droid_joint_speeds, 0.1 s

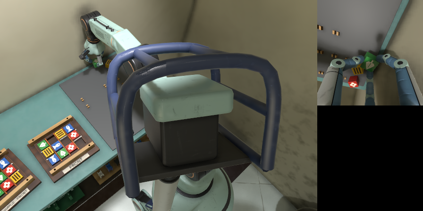R joints 3 57 48 0 68 6, 667 -39 70, 1 0 -100, 99 -17 1, 35, tips 0 -24 146, 22 12 146, -23 13 146. Torso joints 285. Base. Camera -106 386 1132, 32 -41 -85, -64 -76 12

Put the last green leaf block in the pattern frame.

[-0.20, -0.54, 0.85, -0.04, -0.32, 0.83, 0.86, 0.000, 0.000, 0.000, 0.000, 0.000, 0.000, 0.000, 0.000, 0.000, 0.000, 0.000, 0.000, 0.00]
